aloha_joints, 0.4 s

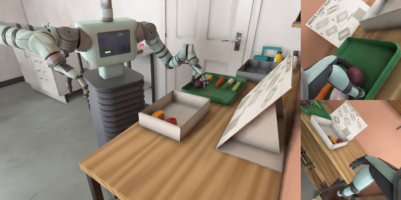R joints 58 104 -51 128 105 -52 30, 424 -301 1039, 0 0 -100, 87 50 0, 65, tips 13 0 105, 18 77 106, 4 78 105. L joints 0 37 11 131 63 -108 59, 391 365 893, 0 0 -100, -99 -17 0, 69, tips 13 2 104, 18 -80 106, 3 -80 105. Torso joints 258. Base. Camera 1101 -407 1315, -76 47 -45, 54 84 -4
[0.004, 0.650, 0.192, 2.289, 1.104, -1.883, 1.032, 0.85, 0.013, 0.002, 0.104, 0.018, -0.080, 0.106, 0.003, -0.080, 0.105, 1.004, 1.809, -0.888, 2.226, 1.839, -0.903, 0.522, 0.81, 0.013, 0.000, 0.105, 0.018, 0.077, 0.106, 0.004, 0.078, 0.105, 0.258, 0.000, 0.000, 0.000]

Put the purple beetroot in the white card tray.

[-0.001, 0.646, 0.189, 2.286, 1.092, -1.870, 1.025, 0.78, 0.013, -0.002, 0.104, 0.018, -0.077, 0.106, 0.003, -0.076, 0.105, 1.004, 1.809, -0.888, 2.226, 1.839, -0.903, 0.521, 0.81, 0.013, 0.000, 0.105, 0.018, 0.078, 0.106, 0.003, 0.079, 0.106, 0.258, 0.000, 0.000, 0.000]
